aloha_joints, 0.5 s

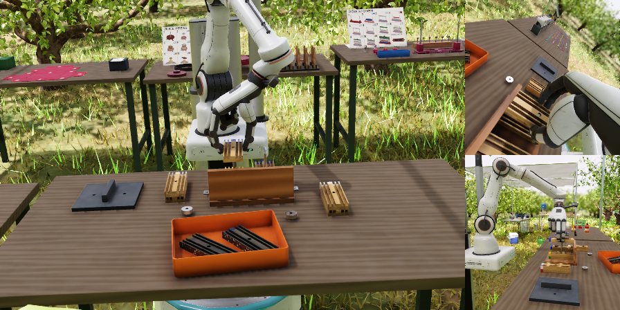R joints -25 11 108 -63 96 97, 524 70 147, 0 0 -100, 2 -100 0, 50, tips 22 30 176, 34 101 178, 9 101 177, -14 61 79, -31 59 72. Torso joints 482. Base. Camera 2033 118 667, -94 -3 -34, -2 100 -5
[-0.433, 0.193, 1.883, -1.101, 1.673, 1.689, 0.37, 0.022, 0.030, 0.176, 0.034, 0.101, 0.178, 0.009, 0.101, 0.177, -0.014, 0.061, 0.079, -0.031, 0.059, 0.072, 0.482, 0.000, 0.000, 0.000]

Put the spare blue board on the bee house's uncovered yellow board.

[-0.435, 0.205, 1.900, -1.090, 1.642, 1.721, 0.26, 0.024, 0.052, 0.171, 0.033, 0.090, 0.176, 0.009, 0.091, 0.174, -0.015, 0.060, 0.080, -0.030, 0.059, 0.073, 0.482, 0.000, 0.000, 0.000]
